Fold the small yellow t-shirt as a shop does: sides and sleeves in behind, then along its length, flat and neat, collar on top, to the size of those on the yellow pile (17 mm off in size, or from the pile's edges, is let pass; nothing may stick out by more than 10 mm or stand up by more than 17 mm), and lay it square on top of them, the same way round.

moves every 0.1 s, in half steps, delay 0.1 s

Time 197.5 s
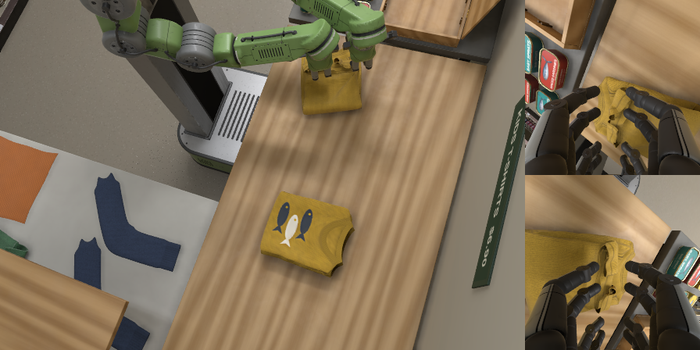C570 R485791423496594534487466593036t519474647i518526647m482526647r482474647e411736406 L513791427495594534513534407036t518526647i518474647m482474647r482526647e461728459

B514465466
B516459461
L496500486 B516462463
B511474474
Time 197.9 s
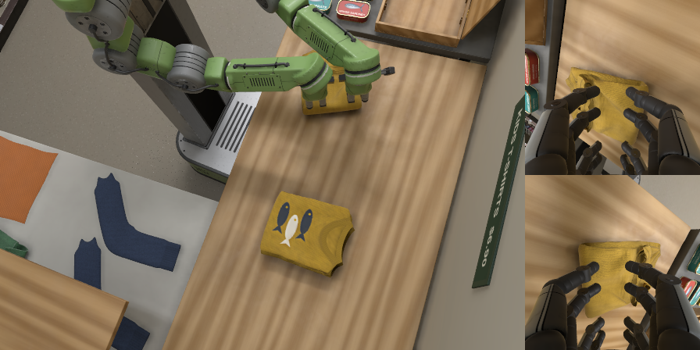C570 R480792390500593536498464593036t519474647i518526647m482526647r482474647e405736387 L508791390499594535502535407036t518526647i518474647m482474647r482526647e461728433

B504489489
hold
hold
hold
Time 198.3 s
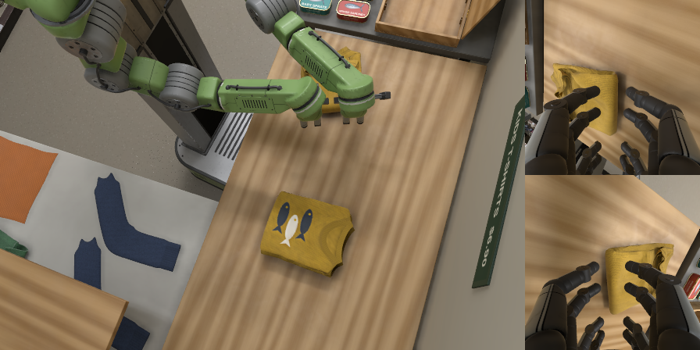C570 R479791391500594534499466594036t519474647i518526647m482526647r482474647e403736384 L507791392500594534501534406036t518526647i518474647m482474647r482526647e460729430

hold
hold
hold
hold
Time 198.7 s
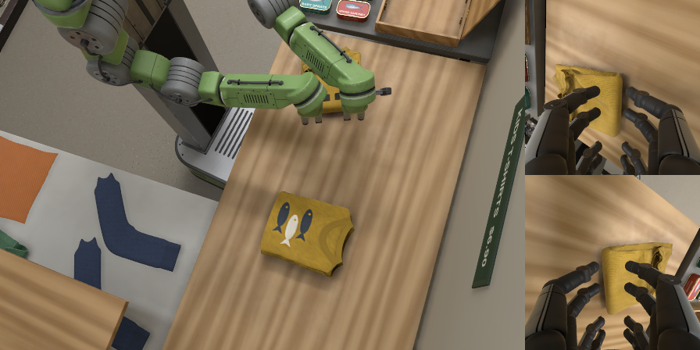C570 R479791389500594535499465594036t519474647i518526647m482526647r482474647e404736384 L508791390500594535501535406036t518526647i518474647m482474647r482526647e460728429

hold
hold
R500502506 L500502506
R500508500 L500508502
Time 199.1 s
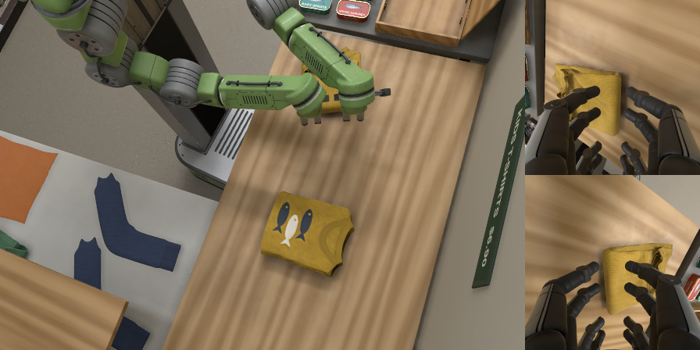C570 R479791391500594534499466594036t519474647i518526647m482526647r482474647e403736384 L508792391500594534501534406036t518526647i518474647m482474647r482526647e460728429

R500516498 L500514500
R500520500 L500518500
R500520502498500500500 L500520502
R500522504 L500522504498500500500
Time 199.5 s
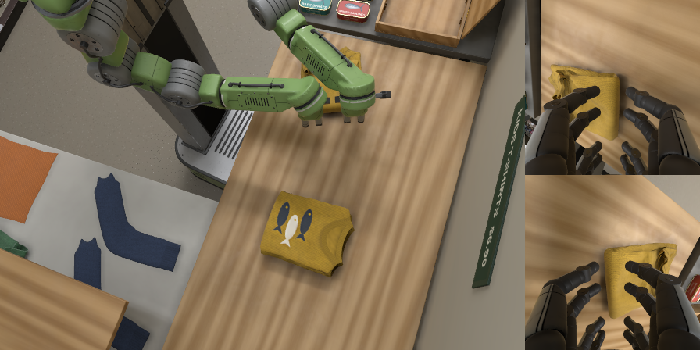C570 R479795390499594534499466594036t519474647i518526647m482526647r482474647e404737384 L508795390499594535501535406036t518526647i518474647m482474647r482526647e460729429

R500524506 L500524504
R498524504 L500524506
R500524502 L498524504
R500524502 L498524502
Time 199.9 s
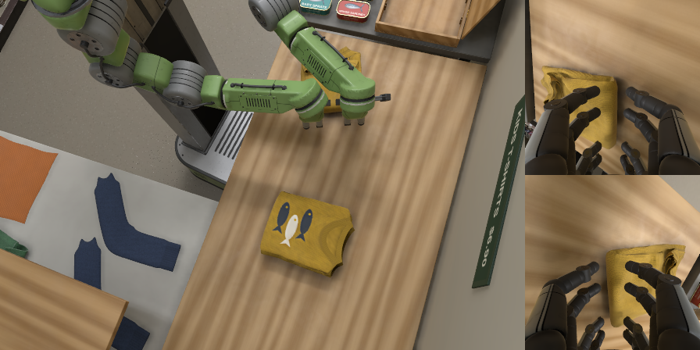C570 R480801391499594534499466594036t519474647i518526647m482526647r482474647e404739384 L508801391499594534501534406036t518526647i518474647m482474647r482526647e461730429

R498522502 L498522502
R498520502 L498520504
R498514502 L500514504
R498510502 L498508502
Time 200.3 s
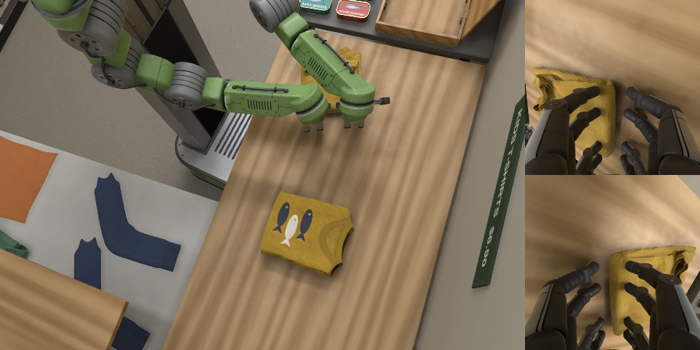C570 R480805391500594534499466594036t519474647i518526647m482526647r482474647e404740384 L508805391499594534501534406036t518526647i518474647m482474647r482526647e461731429

L498504502
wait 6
L498498502
hold
hold
L498498504
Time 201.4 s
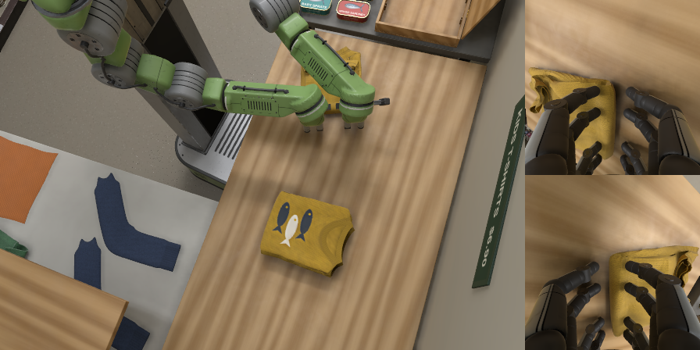C570 R480806391500594534499466594036t519474647i518526647m482526647r482474647e404740384 L508806391499594534501534406036t518526647i518474647m482474647r482526647e461731429

R498500504 L498498506
R498500508 L498498508
R498500510498500500500 L498498510498500500500
R498500512 L498498512
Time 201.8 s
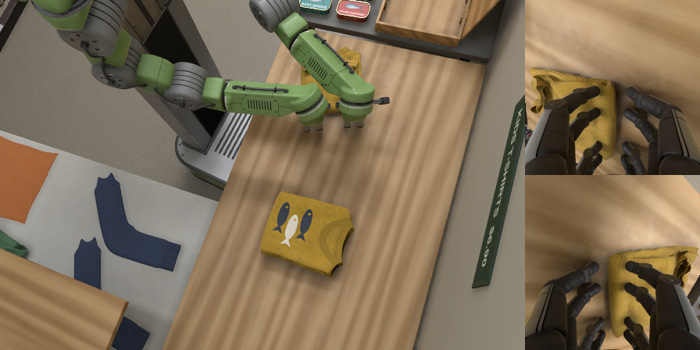C570 R480806392500594533499467594036t519474647i518526647m482526647r482474647e404740384 L508806392499594533501533406036t518526647i518474647m482474647r482526647e460732430

R498500512 L498500514
R498500512 L498500512498500498500
R498498512498500500500 L498500512
R498498512 L498500512
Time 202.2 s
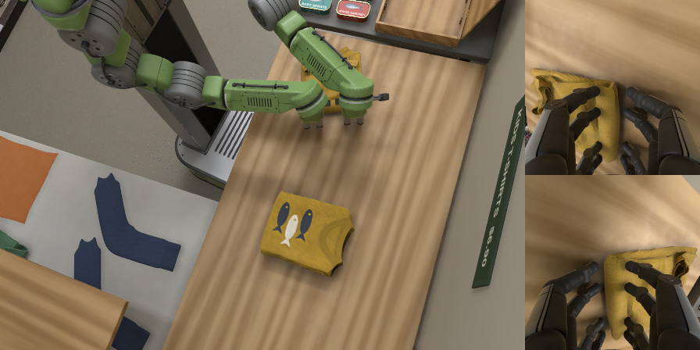C570 R479806394500595532499468595036t519474647i518526647m482526647r482474647e404741385 L508806395500595532501532405036t518526647i518474647m482474647r482526647e459734433

R498498512 L498500514
R498500512498500500500 L498498512498500500500
R498500512 L498498512
R498500512 L498500514
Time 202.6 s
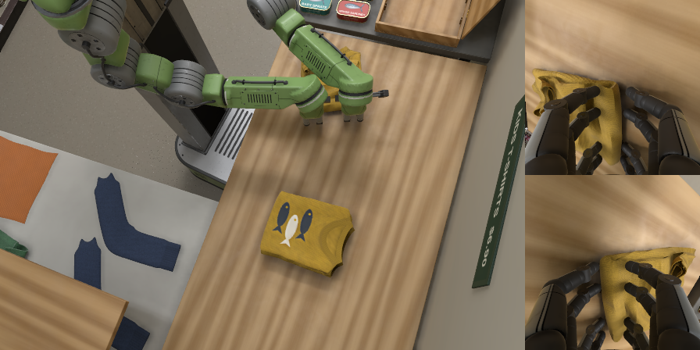C570 R479807397499595531499469595036t519474647i518526647m482526647r482474647e403741386 L508806397500595531501531405036t518526647i518474647m482474647r482526647e458736435

R500498512 L498500514
R500498512498500500500 L498498512498500500500
R498498510 L498498510
R498500508 L498500508
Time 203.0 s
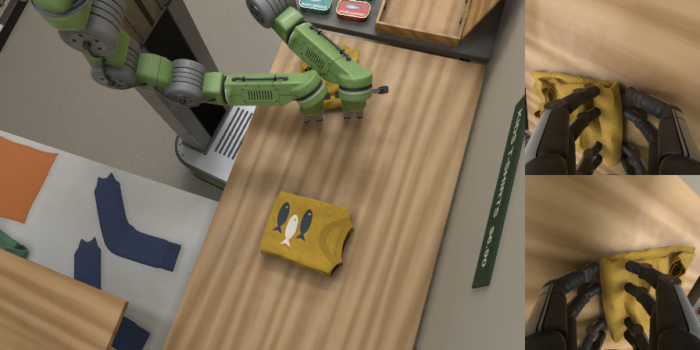C570 R479806399499595531499469595036t519474647i518526647m482526647r482474647e403741386 L508807399500595531501531405036t518526647i518474647m482474647r482526647e457738438

R498500506 L498498504
hold
L498498502
hold
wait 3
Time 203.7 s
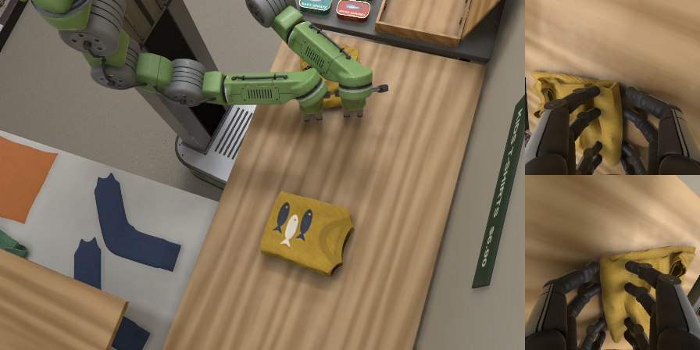C570 R479807399499595531499469595036t519474647i518526647m482526647r482474647e403741387 L508806400500595531501531405036t518526647i518474647m482474647r482526647e457738438

hold
R498494500502500500500 L498496502502500500500
R498490500504500500500 L498492500504500500500
R498488498508500500500 L498486498506500500500
R498488498508500500500t500501500i500499500m500499500r500501500 L498484498508498500500t500499500
R498488496506498500500 L498488498508498500500
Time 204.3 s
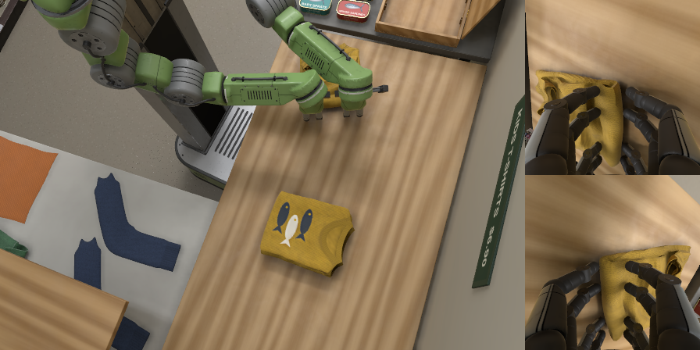C570 R479805399499594535499465594036t519474647i518526647m482526647r482474647e403740386 L508805400500594534501534406036t518526647i518474647m482474647r482526647e458736436

R498490494504496500500t500503500i500497500m500497500r500503500 L498490496506498500500t500497500i500502500m500502500r500498500
R500494488502496500500t500505499i500493498m500492498r500508498 L498492494502496500500t500496499i500506498m500507498r500494498
R499496484500494500500t500510497i500486496m500486496r500514496 L498496492500494500500t500498500i500502500m500502500r500498500
R498502488500496500500t500500499i500499500m500501500r500501500 L498502492i500501500
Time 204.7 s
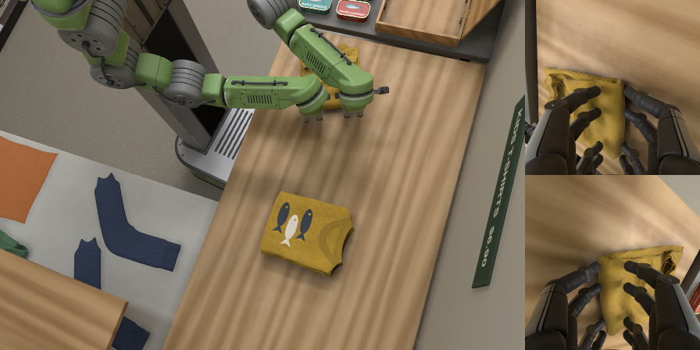C570 R479803397498593537496463593027t519478646i518521646m482521646r482479646e404739385 L508803398499593537504537407029t518523646i518478646m482478646r482522646e459734433

R498508492t500497501i500504501m500505501r500496501 L498508494
R498512496 L498510496
R498510498i500503501 L498510500
R498508500 L498508502
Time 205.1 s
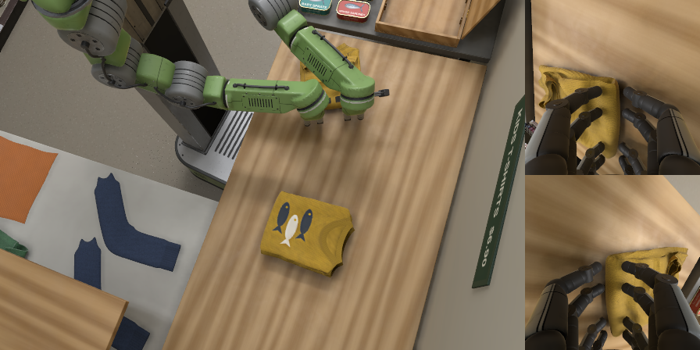C570 R479805395498593537495463593029t519477647i518522646m482522646r482478646e405740384 L508805397498593537505537407029t518523647i518477646m482477647r482523647e460733432

R498506502 L500506502
hold
hold
hold
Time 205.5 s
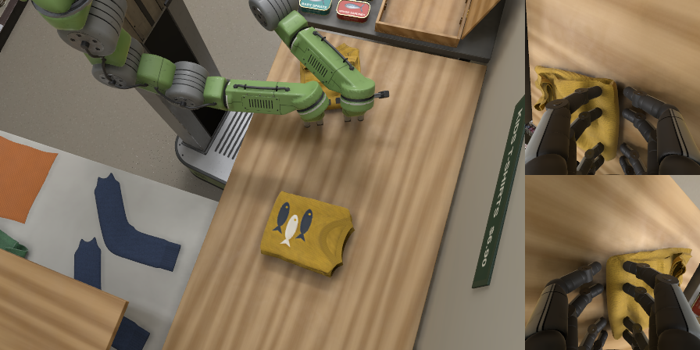C570 R479806395498593537495463593030t519477647i518523647m482523646r482478646e405740384 L508806397498593537505537407029t518523647i518477646m482477647r482523647e460733432

R498500504r500499500
R498500506t500499500i500501500m500501500r500498500 L498498504t500501500i500499501m500499500r500501500
R498498508 L498498508498500500500
R498498510498500500500t500498500i500502500m500502500 L498498512t500502500i500498500m500499500
R498498512t500499500r500499500 L496498514r500501500
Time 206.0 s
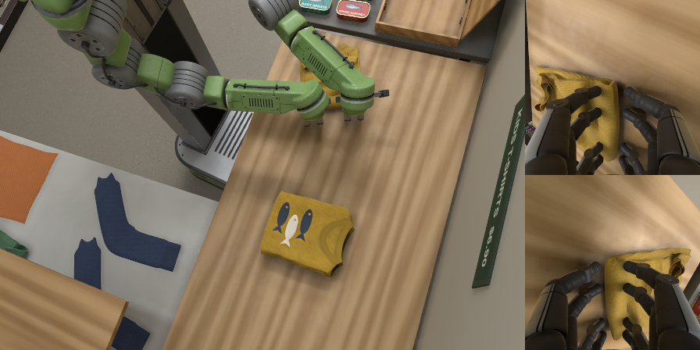C570 R479806397498593536495463593032t519476647i518524647m482524646r482476646e404740385 L508806398498593536505536407032t518524647i518476647m482476647r482524647e460734433

R498500512498500500500t500499500r500499500 L496498514498500500500m500499500r500501500
R498500512498500500500i500501500 L498498512
R498498512496500500500t500499500i500501500m500501500r500499500 L498500514498500500500t500501500i500499500m500498500r500501500
R498498512 L500498512496500500500
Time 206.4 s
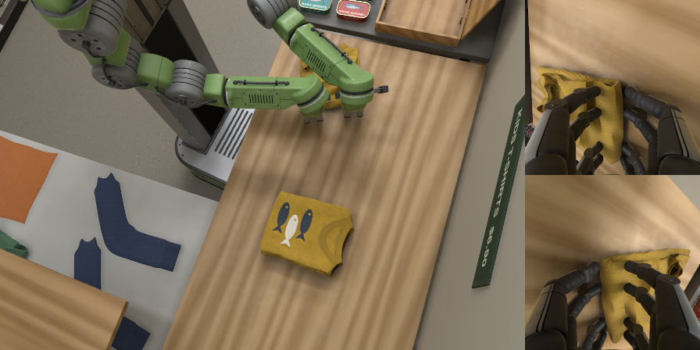C570 R479806399498594535496465594034t519475647i518525647m482525646r482475646e404740386 L508806401498594535505535406034t518525647i518475647m482475647r482525647e458736436

R498498512498500498500i500501500r500499500 L498500514r500501500
R500500512498500498500 L498500512498500500500
R500500510496500500500 L498500510498500500500
R498498508 L498498508498500500500
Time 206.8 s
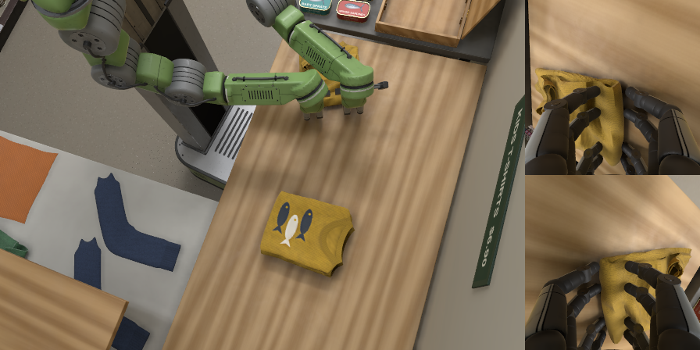C570 R479807401498595533495467594035t519474647i518526647m482525646r482474647e404741387 L508806403498594533505533406035t518526647i518475647m482474647r482526647e457738439

R498498506 L498500508498500500500
hold
L498498502
hold
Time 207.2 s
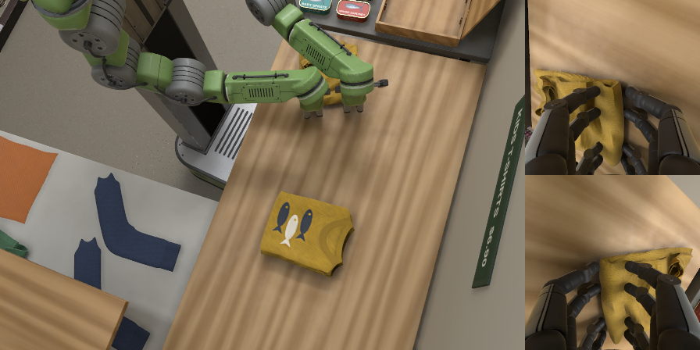C570 R479806402498595532495468594035t519474647i518526647m482525646r482474647e404740387 L508806404498595532505532405035t518526647i518475647m482474647r482526647e457739440

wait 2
Rt500501500i500499500 Lt500499500i500501500m500502500r500498500
Rt500503500i500497500m500498500r500503500 L498498500t500497500i500503500m500503500r500497500
R498500498t500505499i500493499m500494499r500506499 L498500498502498500500t500496499i500505499m500506499r500495499
R498500496502498500500t500514495i500480493m500481494r500520494 L498500498t500490497i500514496m500514496r500486496
R500500496t500523490i500467485m500467486r500533485 L498498496t500497500i500503500m500503500r500497500
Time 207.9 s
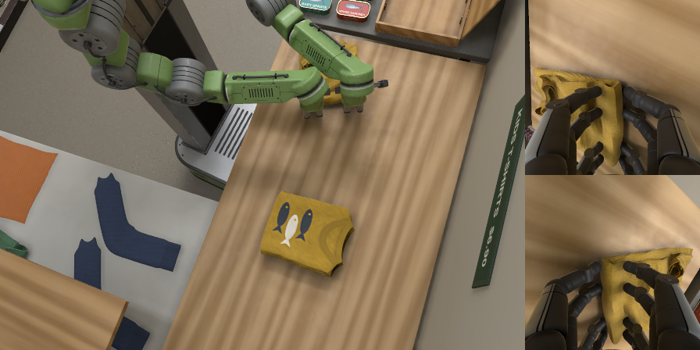C570 R479807401498594533495467594020t519481645i518518645m482519645r482481645e404741387 L508807403498594533506533406024t518520646i518480645m482481646r482520646e457738439

R500498496502500500500t500527487i500464480m500463480r500537480 Lt500494499i500508498m500509498r500491498
R498500496t500518492i500476487m500473486r500527486 L500500498502500500500t500486495i500520492m500521491r500479491
R498500496502500500500t500517493i500477488m500475487r500525487 L500500498t500475488i500533482m500534481r500466481
Rm500474487r500525487 L498498496t500477488i500530482m500533480r500468481
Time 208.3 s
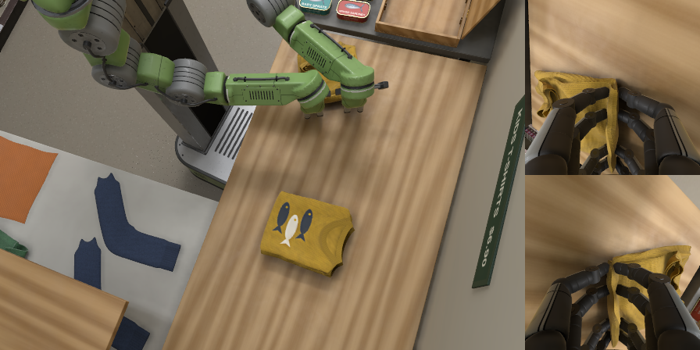C570 R479807400498594534495466594002t519490643i518508642m482511643r482490643e404740386 L508807402497594534505534406005t518511643i518490643m482489644r482511643e458737438

R498500498t500520490i500472484m500470483r500529483 L498498498502500498500i500529483m500531481r500469482
R498500498502498500500r500530482 L498500498t500480490i500530483m500531481
R498500498m500471483r500530483
Rt500519490i500473484m500472484r500528484 Li500530483m500531482
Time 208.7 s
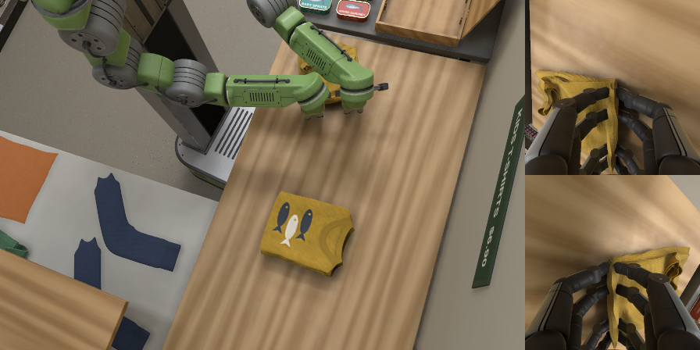C570 R479807400498593535494464593002t519490643i518508643m482510643r482490643e404740386 L508807402498594535506535407004t518510643i518490643m482490643r482511643e458737437

R498500500t500518491i500475486m500473486r500527486 Lt500481490i500529483m500530483r500470483
Rt500522488i500469481m500467480r500532480 Lt500478487i500533479m500534478r500466479
Rt500523487i500467479m500466478r500534478 Lt500477487i500534478m500535477r500465478
Rt500524486i500467478m500465477r500535477
hold
Ri500467478 Lm500536477
hold
hold
Lt500477487
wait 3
R498492502498500500500 L498490502498498500500
R498482504494500500500 L498480504496498500500
R498470506490500498500 L498470506492500500500r500464477
